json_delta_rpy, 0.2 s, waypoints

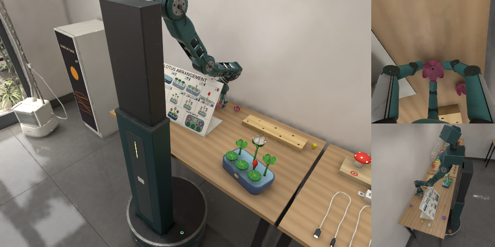R 459 -40 40, 0 0 -100, 66 -75 0, 47, tips 0 -32 152, 27 16 152, -28 16 151. Base. Camera -657 -674 845, 62 50 -61, 63 -77 1

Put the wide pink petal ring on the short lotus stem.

{"arm": {"position": {"x": 0.8, "y": -12.3, "z": 9.6}, "rotation": {"roll": -0.4, "pitch": -0.3, "yaw": 4.3}, "grip": 0.22, "thumb": {"thumb_x": 0.0, "thumb_y": 7.5, "thumb_z": -2.0}, "index": {"index_x": -8.7, "index_y": -5.2, "index_z": -2.6}, "middle": {"middle_x": 8.7, "middle_y": -5.3, "middle_z": -2.3}}}
